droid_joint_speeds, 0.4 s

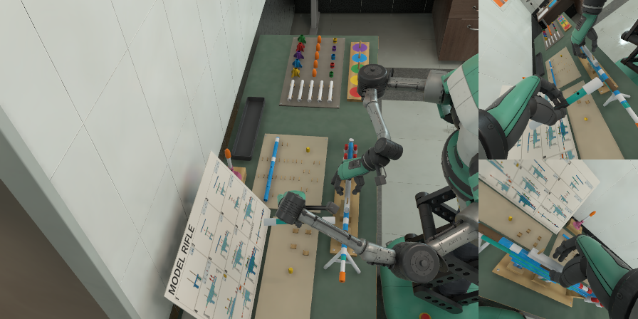R joints 95 22 -87 120 -128 101 -80, 420 29 967, 0 0 -100, 99 -12 0, 26, tips 15 26 124, 24 66 125, 6 67 125, -10 40 66, -21 39 59. L joints 88 37 -49 63 100 -102 -60, 574 216 1076, 0 1 -100, -1 100 1, 11, tips 15 -31 124, 23 -58 125, 6 -57 126, -9 -40 61, -20 -38 57. Torso joints 239. Base. Camera 540 981 2188, 15 -66 -74, -99 -9 -12

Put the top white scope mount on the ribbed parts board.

[-0.01, 0.00, -0.01, 0.00, -0.01, -0.01, 0.00, 0.84, 0.000, 0.006, 0.000, 0.000, -0.012, 0.000, 0.000, -0.012, 0.000, 0.000, 0.000, 0.000, 0.000, 0.000, 0.000, 0.00, 0.00, 0.00, 0.00, 0.00, 0.00, 0.00, 1.00, 0.000, 0.000, 0.000, 0.000, 0.000, 0.000, 0.000, 0.000, 0.000, 0.000, 0.000, 0.000, 0.000, 0.000, 0.000, 0.000, 0.000, 0.000, 0.000]
